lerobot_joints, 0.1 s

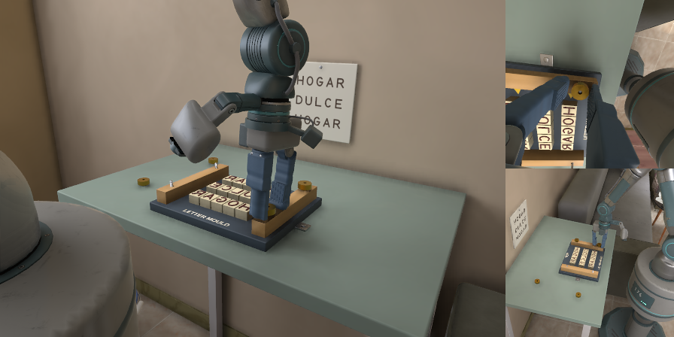R joints 68 24 131 -1 29 -102, 168 -356 59, -4 6 -100, -56 82 7, 35. Torso joints 151. Base. Camera -348 -220 311, 92 -22 -32, -22 -97 2
{"j1.pos": 68.5, "j2.pos": 24.4, "j3.pos": 130.7, "j4.pos": -1.1, "j5.pos": 28.9, "j6.pos": -101.8, "grip.pos": 39, "t1.pos": 150.7, "forward.pos": 0.0, "left.pos": 0.0, "turn_left.pos": 0.0}

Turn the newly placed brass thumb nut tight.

{"j1.pos": 68.2, "j2.pos": 24.4, "j3.pos": 130.8, "j4.pos": -6.0, "j5.pos": 28.0, "j6.pos": -128.0, "grip.pos": 39, "t1.pos": 150.7, "forward.pos": 0.0, "left.pos": -0.1, "turn_left.pos": 0.0}
